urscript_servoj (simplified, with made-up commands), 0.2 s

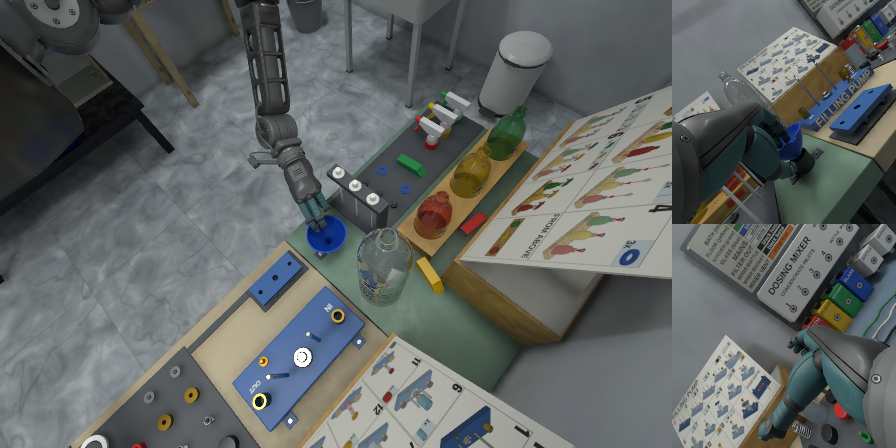R joints 39 74 -80 122 -59 -47 -145, 529 -233 214, 65 76 1, 76 -65 0, 96, tips 15 -20 118, 21 114 119, 4 114 121, -13 115 117. L joints 33 91 -89 121 -78 -36 141, 413 353 61, 56 -12 -82, -75 34 -56, 30, tips 15 -24 124, 24 -69 125, 6 -70 125, -10 -41 66. Torso joints 380. Base. Camera 699 201 710, -35 24 -91, 72 68 -9
right: servoj([0.6872, 1.2931, -1.3954, 2.1259, -1.0351, -0.8206, -2.5279])
right: rq_move(0)
right: set_thumb([0.015, -0.020, 0.118])
right: set_index([0.021, 0.114, 0.119])
right: set_middle([0.004, 0.114, 0.121])
right: set_ring([-0.013, 0.115, 0.117])
left: servoj([0.5761, 1.5967, -1.5568, 2.1144, -1.3691, -0.6219, 2.4654])
left: rq_move(175)
left: set_thumb([0.015, -0.024, 0.124])
left: set_index([0.024, -0.069, 0.125])
left: set_middle([0.006, -0.070, 0.125])
left: set_ring([-0.010, -0.041, 0.066])
set_torso([0.380])
set_base([0.000, 0.000, 0.0000])

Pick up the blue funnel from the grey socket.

left: rq_move(200)
left: set_thumb([0.015, -0.029, 0.124])
left: set_index([0.024, -0.064, 0.125])
left: set_middle([0.006, -0.066, 0.125])
